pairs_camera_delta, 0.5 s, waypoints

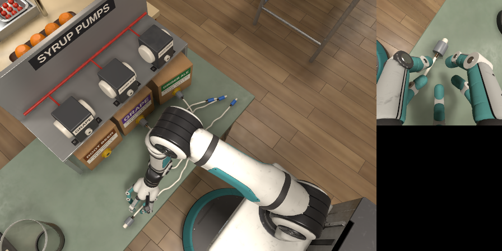R -203 322 1182, -41 73 55, -59 -67 45, 43, tips 0 -30 147, 28 -9 147, 17 24 146, -17 23 146, -28 -9 146. Base. Camera 1321, 4 -38 -93

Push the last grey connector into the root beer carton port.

position x=-5 y=+10 z=+9 grip=+1 thumb thumb_x=+0 thumb_y=+0 thumb_z=+0 index index_x=+0 index_y=+0 index_z=+0 middle middle_x=+0 middle_y=+0 middle_z=+1 ring ring_x=+0 ring_y=+0 ring_z=+0 little little_x=+0 little_y=+0 little_z=+0 | base forward=+0 left=+0 turn_left=+0.0
